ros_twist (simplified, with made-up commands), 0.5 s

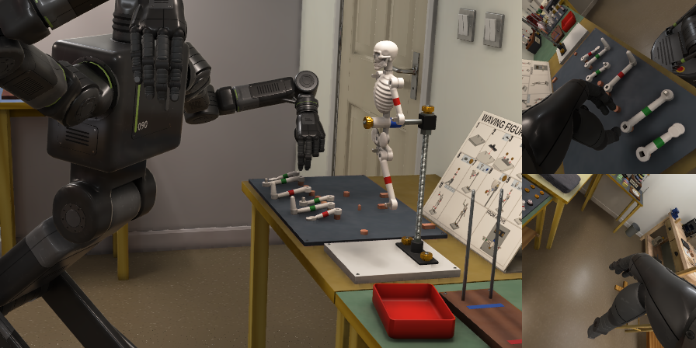R 405 -456 429, 0 0 -100, 50 -86 0, 96, tips 15 -12 123, 21 106 124, 4 106 125, -13 107 122, -28 104 102. L 201 595 65, 1 3 -100, -48 87 2, 28, tips 15 -25 124, 24 -68 125, 7 -68 125, -10 -40 66, -21 -39 59. Base. Camera 1025 -1501 617, -40 88 -25, 91 42 3

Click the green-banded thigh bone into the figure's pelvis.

right_twist: {linear: {x: 0.000, y: 0.000, z: 0.000}, angular: {x: 0.00, y: 0.00, z: 0.00}}
right_gripper: {position: 0.096}
right_thumb: {thumb_x: 0.000, thumb_y: 0.000, thumb_z: 0.000}
right_index: {index_x: 0.000, index_y: 0.000, index_z: 0.000}
right_middle: {middle_x: 0.000, middle_y: 0.000, middle_z: 0.000}
right_ring: {ring_x: 0.000, ring_y: 0.000, ring_z: 0.000}
right_little: {little_x: 0.000, little_y: 0.000, little_z: 0.000}
left_twist: {linear: {x: -0.013, y: 0.014, z: -0.023}, angular: {x: -0.03, y: 0.02, z: 0.00}}
left_gripper: {position: 0.028}
left_thumb: {thumb_x: 0.000, thumb_y: 0.000, thumb_z: 0.000}
left_index: {index_x: 0.000, index_y: 0.000, index_z: 0.000}
left_middle: {middle_x: 0.000, middle_y: 0.000, middle_z: 0.000}
left_ring: {ring_x: 0.000, ring_y: 0.000, ring_z: 0.000}
left_little: {little_x: 0.000, little_y: 0.000, little_z: 0.000}
cmd_vel: {linear: {x: 0.000, y: 0.000}, angular: {z: 0.000}}
